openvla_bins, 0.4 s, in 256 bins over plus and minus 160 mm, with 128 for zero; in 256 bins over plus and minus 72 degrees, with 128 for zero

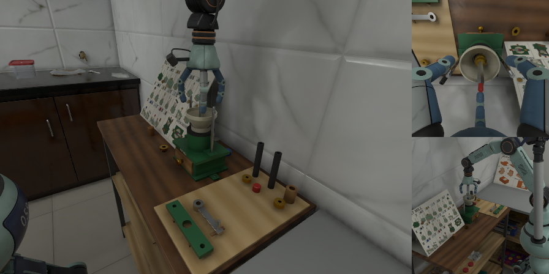R -11 -102 597, -4 89 45, -7 -45 89, 102, tips 0 -59 147, 51 29 146, -51 29 147. Base. Camera 394, 4 -89 -45

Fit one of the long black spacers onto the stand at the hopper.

150 90 100 128 138 133 146 128 139 128 119 123 128 136 124 128 128 128 128
